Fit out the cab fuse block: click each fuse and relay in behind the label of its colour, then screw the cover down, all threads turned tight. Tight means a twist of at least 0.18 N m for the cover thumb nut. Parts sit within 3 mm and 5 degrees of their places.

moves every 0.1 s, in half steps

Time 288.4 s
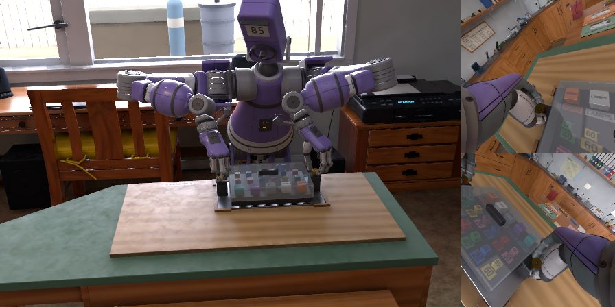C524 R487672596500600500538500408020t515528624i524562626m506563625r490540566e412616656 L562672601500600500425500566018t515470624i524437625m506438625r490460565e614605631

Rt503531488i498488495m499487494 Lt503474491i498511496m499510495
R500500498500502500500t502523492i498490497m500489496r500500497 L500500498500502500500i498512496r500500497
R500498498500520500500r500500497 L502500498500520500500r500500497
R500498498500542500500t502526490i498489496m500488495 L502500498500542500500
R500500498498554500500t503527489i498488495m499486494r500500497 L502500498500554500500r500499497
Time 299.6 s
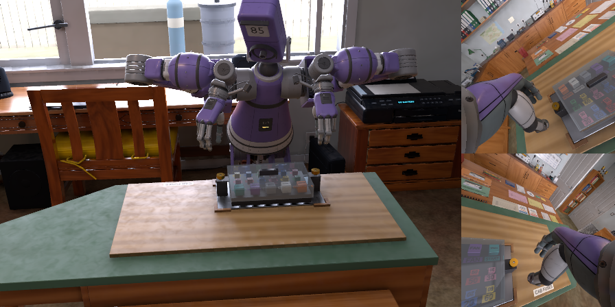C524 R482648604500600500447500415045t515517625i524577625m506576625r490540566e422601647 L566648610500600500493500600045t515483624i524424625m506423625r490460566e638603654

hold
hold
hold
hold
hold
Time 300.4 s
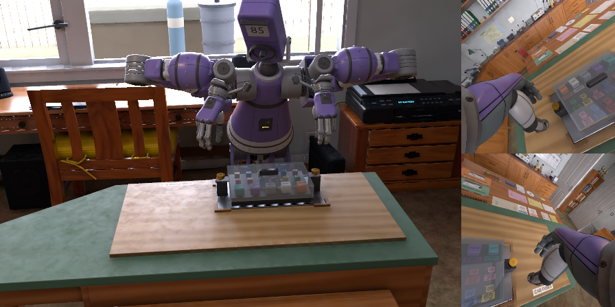C524 R482648604500600501447500415045t515517625i524577625m506577625r490540566e422601646 L566648610500600500493500600045t515483624i524424625m506423625r490460566e638603654

done
